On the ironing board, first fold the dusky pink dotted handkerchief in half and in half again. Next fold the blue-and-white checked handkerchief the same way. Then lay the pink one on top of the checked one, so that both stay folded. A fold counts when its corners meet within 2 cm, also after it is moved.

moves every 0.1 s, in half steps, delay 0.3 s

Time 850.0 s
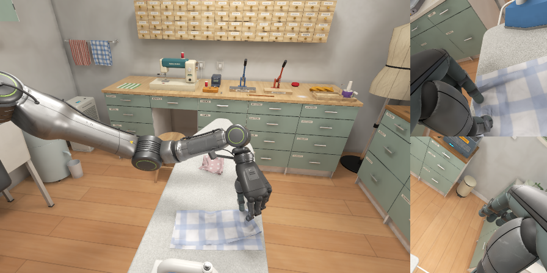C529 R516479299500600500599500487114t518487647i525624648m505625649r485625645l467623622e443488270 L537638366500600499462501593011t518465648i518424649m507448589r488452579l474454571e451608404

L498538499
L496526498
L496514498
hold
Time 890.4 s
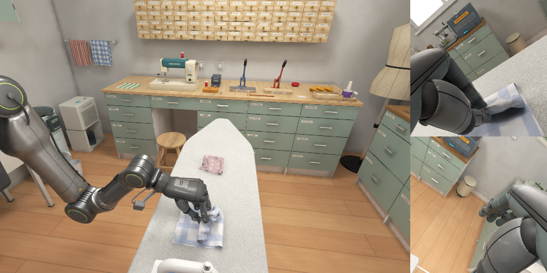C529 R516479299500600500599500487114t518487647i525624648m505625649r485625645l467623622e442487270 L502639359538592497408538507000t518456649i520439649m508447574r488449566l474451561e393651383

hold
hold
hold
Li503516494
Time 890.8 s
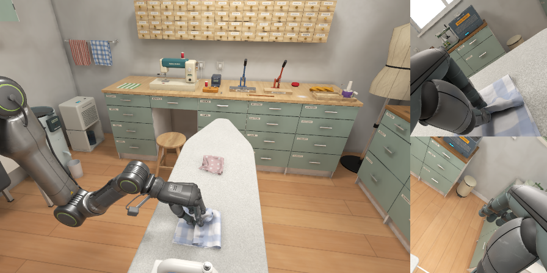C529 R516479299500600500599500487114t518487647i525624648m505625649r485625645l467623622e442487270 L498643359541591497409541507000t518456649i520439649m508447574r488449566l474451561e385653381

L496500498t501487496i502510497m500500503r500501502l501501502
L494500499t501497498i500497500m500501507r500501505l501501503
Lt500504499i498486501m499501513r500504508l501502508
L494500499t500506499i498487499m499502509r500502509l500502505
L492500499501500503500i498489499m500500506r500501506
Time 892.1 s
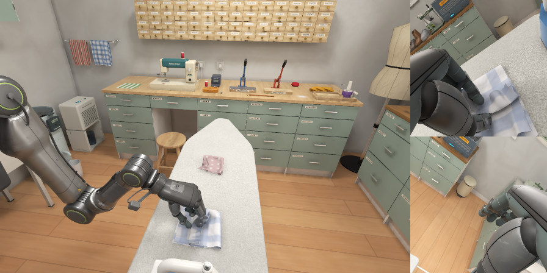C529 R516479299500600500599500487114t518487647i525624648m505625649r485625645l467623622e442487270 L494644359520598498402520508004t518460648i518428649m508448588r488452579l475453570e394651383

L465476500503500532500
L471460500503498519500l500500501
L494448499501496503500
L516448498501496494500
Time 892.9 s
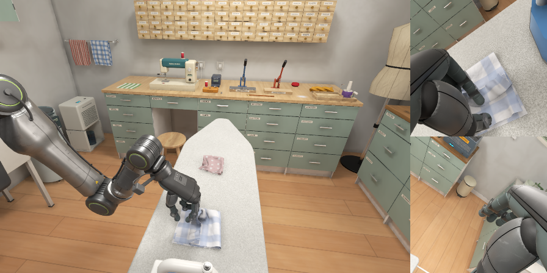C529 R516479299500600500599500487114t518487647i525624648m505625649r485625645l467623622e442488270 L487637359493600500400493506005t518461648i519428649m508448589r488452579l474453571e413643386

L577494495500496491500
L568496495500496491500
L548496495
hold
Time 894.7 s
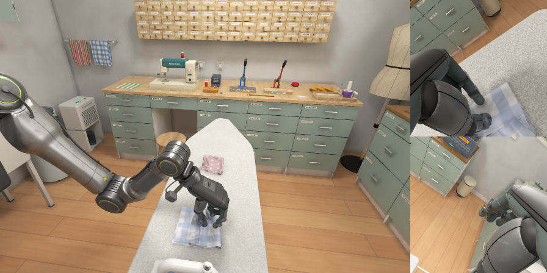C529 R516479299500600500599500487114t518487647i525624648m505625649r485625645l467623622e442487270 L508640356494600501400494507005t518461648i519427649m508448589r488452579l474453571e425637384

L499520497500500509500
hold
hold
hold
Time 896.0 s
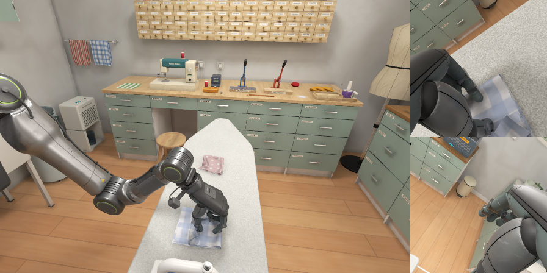C529 R515479299500600500599500487114t518487647i525624648m505625649r485625645l467623622e442487270 L506646356490599501401490506020t518471648i518420648m508448589r488452579l474453571e422639383

L482506501501498498500t500511500i501475498
L482504501501498498500t500511500i501478498
L480504500t500511500i501482498
L480502500501500498500t500511500i501487498
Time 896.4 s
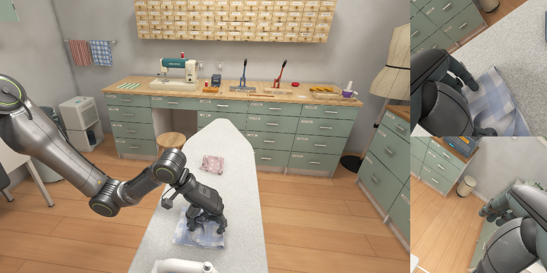C529 R516479299500600500599500487114t518487647i525624648m505625649r485625645l467623622e442487270 L504646356493600500400493506046t518485648i518395647m508448589r488452579l474453571e418641383

L481500498t500511500i500491498
L480498500t500510499i500494497
L481498498t500507499i500498498
L480498500498500499500i500502500
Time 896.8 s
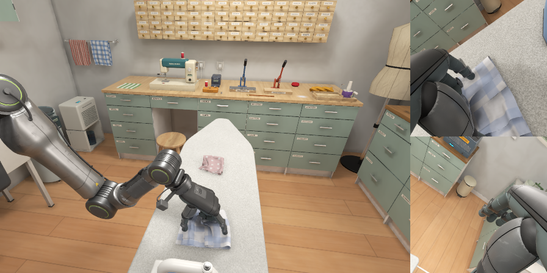C529 R516479299500600500599500487114t518487647i525624648m505625649r485625645l467623622e442487270 L501646356495600500400495505073t518500648i519370645m508448589r488452579l474453571e415643382

L481498498i499502501
L482498501i499503501
L482498501501500498500i499504501
L482498501i500505501
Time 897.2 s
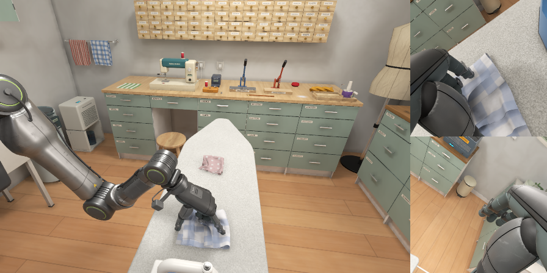C529 R516479299500600500599500487114t518487647i525624648m505625649r485625645l467623622e442487270 L499647356495600500400495506084t518510647i519369645m508448589r488452579l474453571e413644382

Li500505501
Li500505502
Li500507502
L496500498i500509503
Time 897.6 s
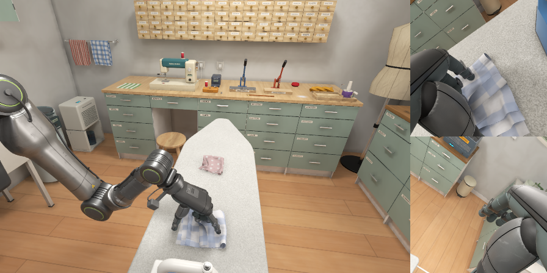C529 R516479299500600500599500487114t518487647i525624648m505625649r485625645l467623622e442487270 L496646357497600500400497506082t518511647i518373646m508448589r488452579l474453571e411645382

Li500510503
L496500498i500510503
Li500511502
Li501510502
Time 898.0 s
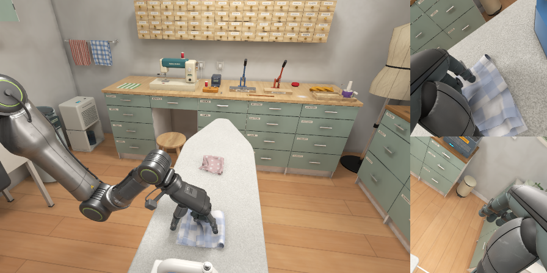C529 R516479299500600500599500487114t518487647i525624648m505625649r485625645l467623622e442487270 L496646357497600500400497506080t518511647i518378648m508448589r488452579l474453571e410645381

Li501508502
Li501507502
Li501508501
Li501507501
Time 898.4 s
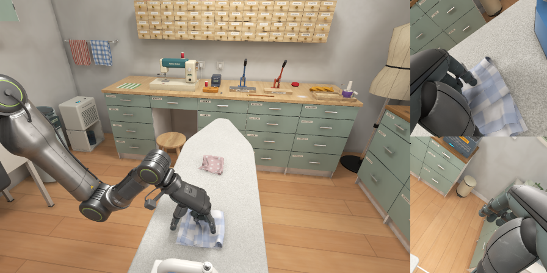C529 R516479299500600500599500487114t518487647i525624648m505625649r485625645l467623622e442487270 L496646357498600500400498506077t518511647i518385650m508448589r488452579l474453571e410645381

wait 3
L496500498
L496486498
L496468498i501506501
L494450499
L488440501i499492499
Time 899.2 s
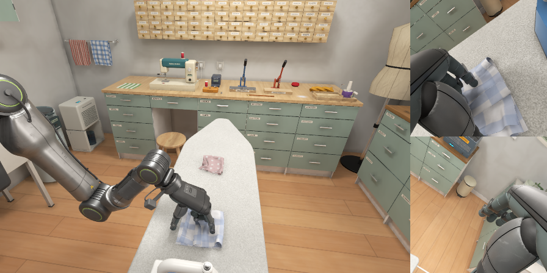C529 R516479299500600500599500487114t518487647i525624648m505625649r485625645l467623622e442487270 L496646357498600500400498506075t518511647i518387650m508448589r488452579l474453571e410645381

L472442505501500498500i499487498
L457450507500500496500i499489497
L448462510i500495498
L448472510500502496500i500496499
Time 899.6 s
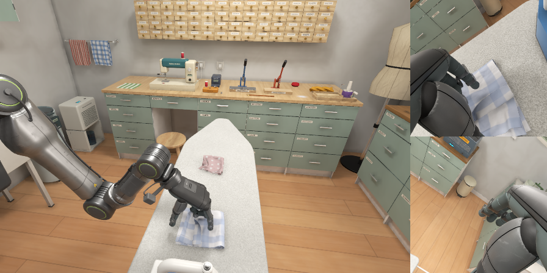C529 R516479299500600500599500487114t518487647i525624648m505625649r485625645l467623622e442487270 L495640357497600500400497506074t518511647i519390651m508448589r488452579l474453571e414643382

L462482507
hold
L491496500500500500500
hold
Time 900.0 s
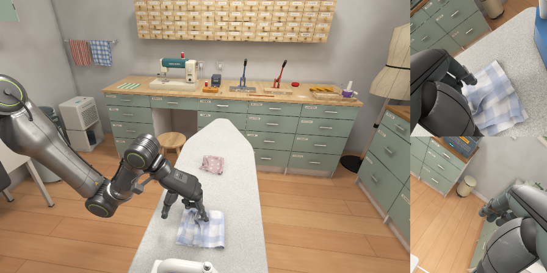C529 R516479299500600500599500487114t518487647i525624648m505625649r485625645l467623622e442487270 L488634358499600500400499506078t518511647i518382650m508448589r488452579l474453571e413643384

hold
hold
L503498499500496500500t500496501i500502501
L506498501500494500500t500492501i500505501
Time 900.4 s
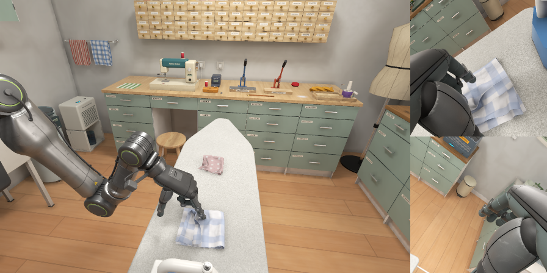C529 R516479299500600500599500487114t518487647i525624648m505625649r485625645l467623622e442487270 L486633359500600500400500506080t518511647i518378649m508448589r488452579l474453571e412644385

L511498500500492500500t500490500i500508500
L513500501501490498500t500489500i500509500
L513500499501490498500t500490500i500509500
L513500501501490498500t500490500i500509500
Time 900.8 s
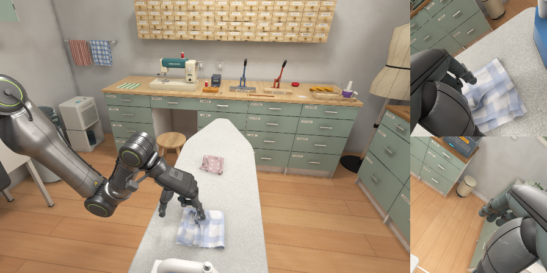C529 R516479299500600500599500487114t518487647i525624648m505625649r485625645l467623622e442487270 L487633359500600500400500504071t518504648i518383650m508448589r488452579l474453571e413644385

L513498501500490500500t500490500i500510500
L513498501500490500500t500490500i500511500
L513498501500490500500t500490500i500511500
L513500501500490500500t500491500i500511500
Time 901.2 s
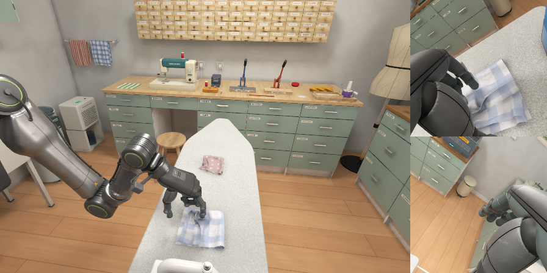C529 R516479299500600500599500487114t518487647i525624648m505625649r485625645l467623622e442487270 L489633359500600500400500499052t518491648i518395649m508448589r488452579l474453571e413643383

L513500499500490500500t500491500i500510500
L513500499500490500500t500491500i500510500
L513500501501490498500t500490500i500510500
L513500501501490498500t500490500i500511500
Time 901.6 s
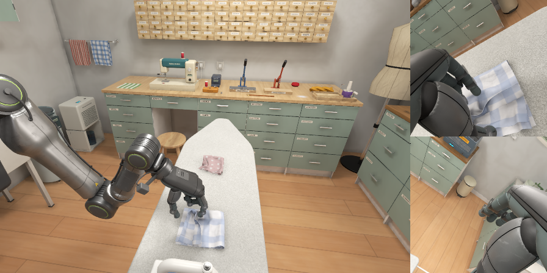C529 R516479299500600500599500487114t518487647i525624648m505625649r485625645l467623622e442487270 L491633360500600500400500494032t518479648i518410649m508448589r488452579l474453571e415643382

L513500501501490498500t500489500i500506500
L513500501500490500500t500496500i500506500
L513498501500490500500t500496500i500504500
L513498501500490500500t500497499i500506499m499500499r500500499
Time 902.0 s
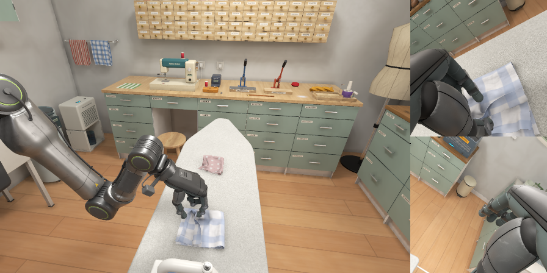C529 R516479299500600500599500487114t518487647i525624648m505625649r485625645l467623622e442487270 L494634360500600500401500488014t518467648i518423650m508448588r488452579l474453571e416642381

L513498501500490500500t500498500i500501500m499500500
L513500501500490500500t500499500
L513500501501490498500i500499500
L513500501501490498500
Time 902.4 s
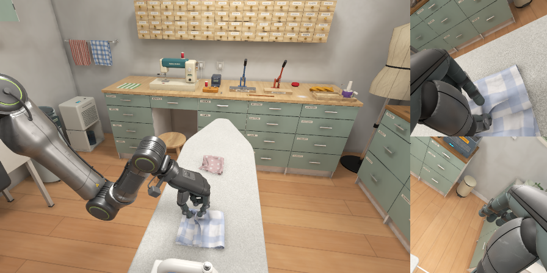C529 R516479299500600500599500487114t518487647i525624648m505625649r485625645l467623622e442487270 L496634361500600500401500483005t518461648i519429649m507448588r488452579l474453571e417642380

L513500499501490498500
L513500499500490500500
L513500501500490500500
L513498501500490500500
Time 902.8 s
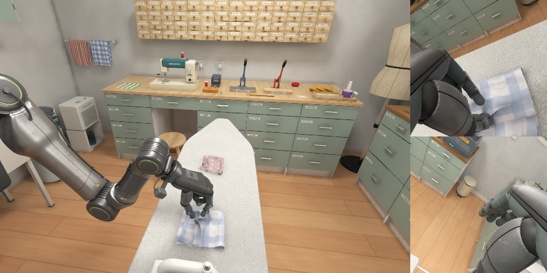C529 R516479299500600500599500487114t518487647i525624648m505625649r485625645l467623622e442487270 L499634361500600500403500478005t518461648i519428649m507448588r488452578l474453571e418641379

L513498501500490500500
L513498501500492500500
L513500501502492501500
L513500501501490498500
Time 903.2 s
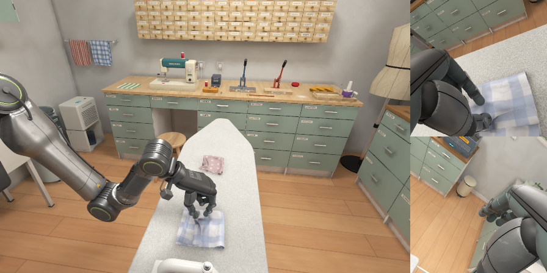C529 R516479299500600500599500487114t518487647i525624648m505625649r485625645l467623622e442487270 L501635362500600499404500472005t518461648i519428649m507448588r488452578l474453571e420641378

L513500501501490498500
L513500499501490498500
L513498499500490500500
L513498499500490500500
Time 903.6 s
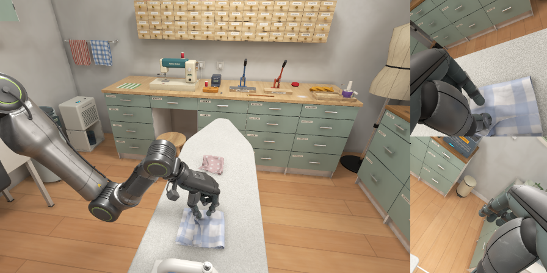C529 R516479299500600500599500487114t518487647i525624648m505625649r485625645l467623622e442487270 L503635362500600500405500468005t518461648i519428649m507448588r488452578l474453571e421640377

L513498501500490500500
L513500501500490500500
L511500500500488500500
L511502500500488500500
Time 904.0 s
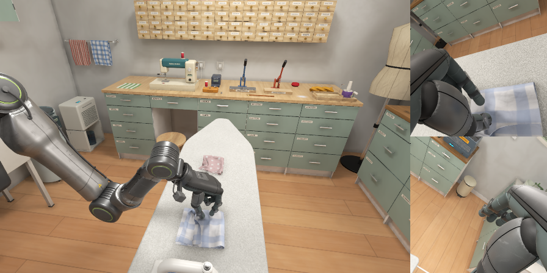C529 R516479299500600500599500487114t518487647i525624648m505625649r485625645l467623622e442487270 L506635362500600500407500463005t518461648i519428649m507448588r488452578l474453571e423639376

L513508501500488500500
L513514501499492502500
L510522502498494505500r500500501
L506528501497498507500
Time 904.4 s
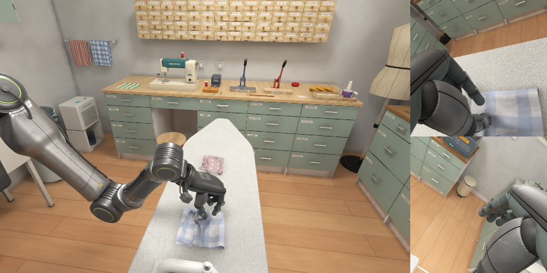C529 R516479299500600500599500487114t518487647i525624648m505625649r485625645l467623622e442487270 L508636363500600499410500457005t518461648i519428649m507448588r488452578l474453571e424638375

L504532502497498507500
L500534500497500507500
L500534500497500507500
L498534499497500507500
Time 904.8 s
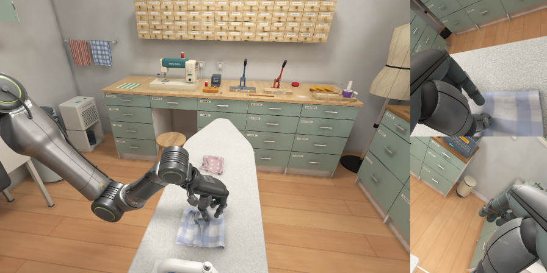C529 R516479299500600500599500487114t518487647i525624648m505625649r485625645l467623622e442487270 L510640363497600498411496454005t518461648i519428649m507448588r488452579l474453571e425638375

L498524499498500505500
hold
hold
hold
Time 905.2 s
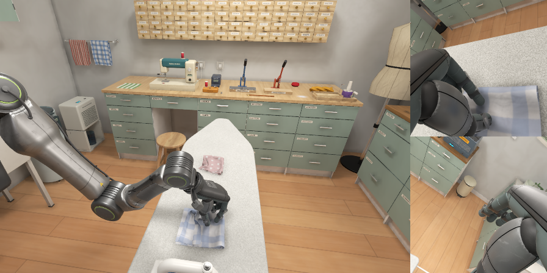C529 R516479299500600500599500487114t518487647i525624648m505625649r485625645l467623622e442487270 L510645363493600496411492454005t518461648i519428649m507448588r488452579l474453571e424638377

hold
L493504495501500498500t500501500i499497501
L488504493502500496500t500505500i499493501
L483504490t500508500i499488500
L480506491502500496500t500510500i499483500
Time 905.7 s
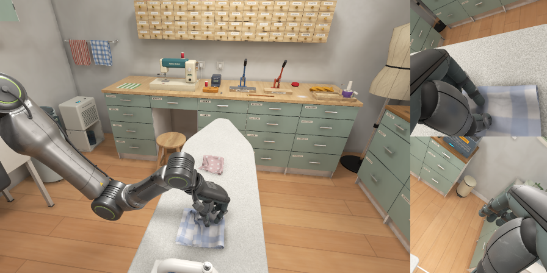C529 R516479299500600500599500487114t518487647i525624648m505625649r485625645l467623622e442488270 L510646363492600496411491454005t518461648i519429649m507448588r488452579l474453571e424638377

L480504491502500496500t500511500i499480500
L483504490t500511500i499478500
L483504490503500499500t500511500i499476499
L483504490503500499500t500511500i500477498
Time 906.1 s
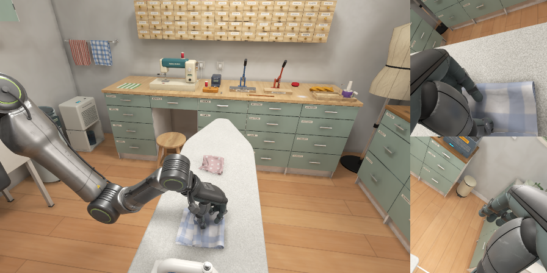C529 R516479299500600500599500487114t518487647i525624648m505625649r485625645l467623622e442487270 L508646362495600497411494454019t518470648i518419648m507448589r488452579l474453571e422639375

L482504492t500511500i501478498
L484502493501500498500t500511500i501481498
L484502493t500511500i501484498
L482500492t500512500i501487499
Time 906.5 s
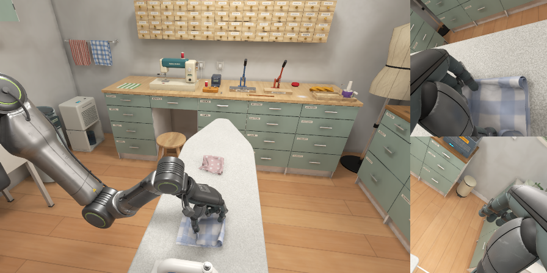C529 R516479299500600500599500487114t518487647i525624648m505625649r485625645l467623622e442487270 L506646361497600498411496454046t518484648i518394647m507448588r488452579l474453571e419641372

L482498492t500511500i501490499
L482498492t500514499i500492499
L483498490501500498500t500515498i500494498
L483498490t501513497i500501501
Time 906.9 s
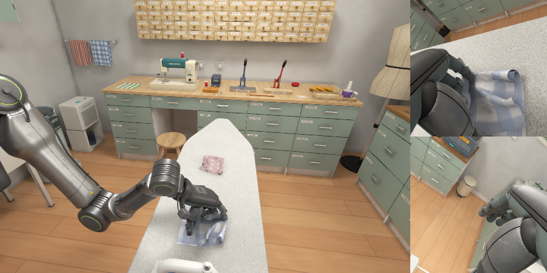C529 R516479299500600500599500487114t518487647i525624648m505625649r485625645l467623622e442487270 L503647360497600498411497454071t518499648i519373645m507448588r488452579l474453571e416643370

L483498490t500503499i499508503
L484496491t500497501i499510504
L484498491i499508503
L484498491i500506502
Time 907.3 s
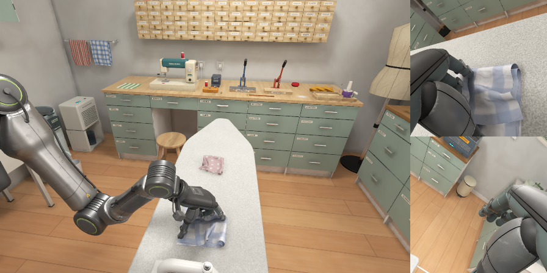C529 R516479299500600500599500487114t518487647i525624648m505625649r485625645l467623622e442487270 L501647359498600498411497454090t518516646i519368645m507448588r488452579l474453571e414644367

L485500494
Lt500497501i500505502r500500499
L495500498t500489503i500511503m501500496r500500497l501500497
Lt500489503i500512504r500500496
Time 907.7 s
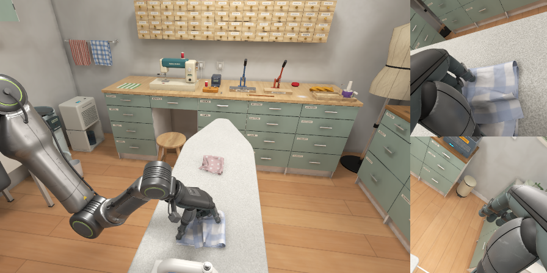C529 R516479299500600500599500487114t518487647i525624648m505625649r485625645l467623622e442487270 L499646358499600498411498454082t518512647i518376648m507448588r488452579l474453571e412644365

Lt500494501i500507502m500500496r500500496l501499497
Lt500501500i500502501m500500496r500500497l501500497
Lt500503499i500501500m500500496r500500497l500500497
Lt500504499i500499500m500500498r500499498l500499498
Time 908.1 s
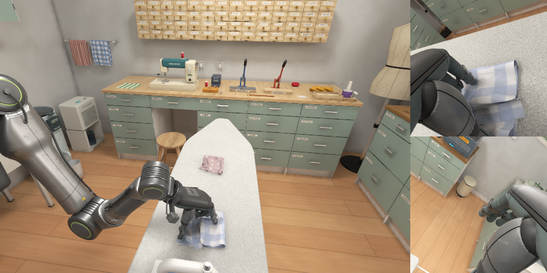C529 R516479299500600500599500487114t518487647i525624648m505625649r485625645l467623622e442487270 L499646357499600499411499454069t518502650i518383650m508448585r488452576l475453568e411644364

Lm500500501r499499500l500499500
Lt500503499i501498499m500500502r499499501l500500502
Lm500500503r500500502
Lr500500502l500501502
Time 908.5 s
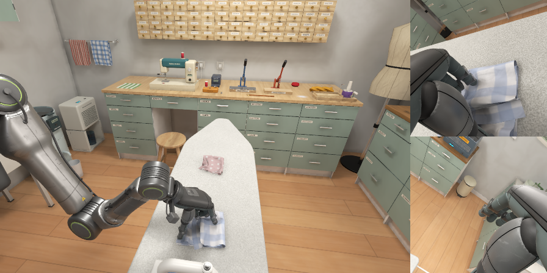C529 R516479299500600500599500487114t518487647i525624648m505625649r485625645l467623622e442487270 L499646357499600499411499454072t518505649i517383650m508448581r489452572l475452565e411645364

Lm500500502r500500502l501501502
Lm500500502r500500502
hold
Li500497499r500500501l500500501
Lm500500501
L496500498r500500501
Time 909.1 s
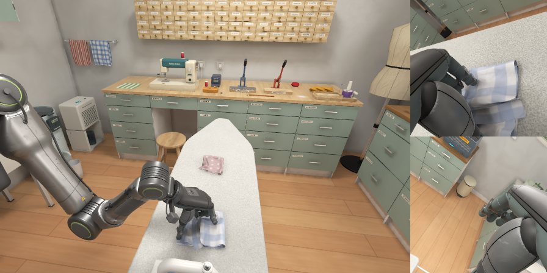C529 R516479299500600500599500487114t518487647i525624648m505625649r485625645l467623622e442487270 L499646357499600499411499454074t518508648i518384650m507448585r488452576l475453569e411645364

L496484498
L496466498
L494448499499502502500
L488438501502504501500t500502500i500494499m500500502r500500501l500500502
L479444504503516499500t500504499i500492498
L467456505501528498500r500500501
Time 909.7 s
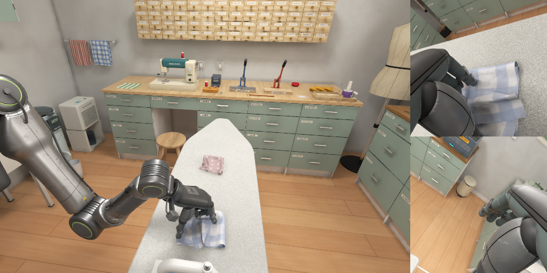C529 R516479299500600500599500487114t518487647i525624648m505625649r485625645l467623622e442487270 L498644357499600499411498454073t518508648i518385650m507448587r488452577l475453569e412644364

L457470507501538498500
L452476509501542498500
L454480510501542498500
L459482508501536498500
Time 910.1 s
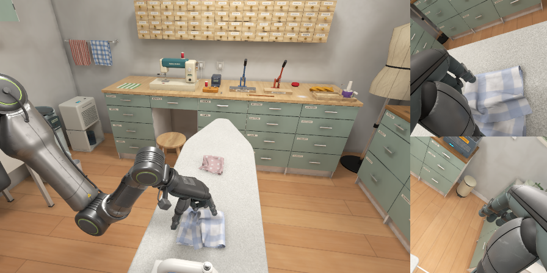C529 R516479299500600500599500487114t518487647i525624648m505625649r485625645l467623622e442487270 L495636358499600499407499462081t518511647i518377648m507448588r488452578l474453571e416642366

L470488504500526500500
hold
hold
hold
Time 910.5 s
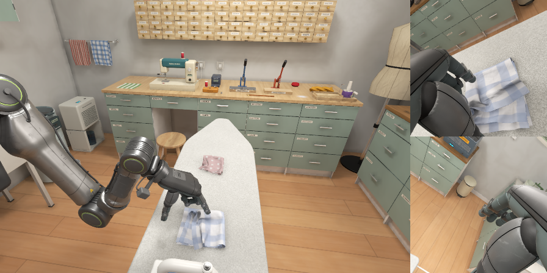C529 R516479299500600500599500487114t518487647i525624648m505625649r485625645l467623622e442487270 L489633360500600500402500483081t518511647i518377648m507448588r488452578l474453571e413644374

hold
hold
hold
hold
hold
